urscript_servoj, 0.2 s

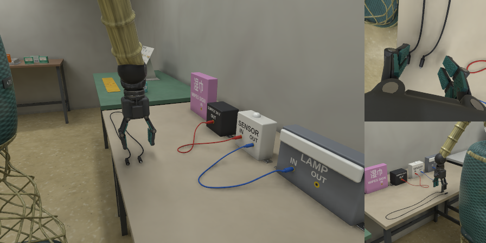R joints 133 14 27 125 -67 -34 157, 579 -103 59, 1 -4 -100, 99 11 0, 75. Torso joints 637. Base. Camera 557 -849 400, 21 91 -35, 97 -22 0
servoj([2.3278, 0.2493, 0.4669, 2.1775, -1.1751, -0.5938, 2.7386])
rq_move(84)
set_torso([0.637])
set_base([0.000, 0.000, 0.0000])

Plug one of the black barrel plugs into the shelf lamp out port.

servoj([2.3090, 0.2040, 0.4228, 2.1601, -1.1624, -0.5345, 2.8033])
rq_move(174)
set_torso([0.636])
set_base([0.000, 0.000, -0.0002])
